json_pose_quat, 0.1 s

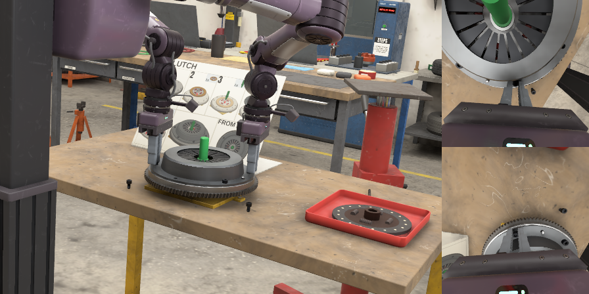R 470 -205 871, 0 0 -100, -96 -28 0, 11. L 347 5 869, 0 0 -100, -96 -28 0, 12. Base. Camera -868 -918 1296, 83 50 -24, 53 -84 9
{"right": {"position": [0.470, -0.205, 0.871], "rotation": [0.001, -0.801, 0.599, -0.002], "gripper": 0.011}, "left": {"position": [0.347, 0.005, 0.869], "rotation": [0.002, 0.800, -0.599, -0.001], "gripper": 0.012}, "base": [0.000, 0.000, 0.000]}

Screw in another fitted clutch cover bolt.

{"right": {"position": [0.469, -0.205, 0.871], "rotation": [0.001, -0.674, 0.738, -0.001], "gripper": 0.022}, "left": {"position": [0.350, 0.006, 0.870], "rotation": [-0.001, 0.674, -0.739, 0.001], "gripper": 0.027}}
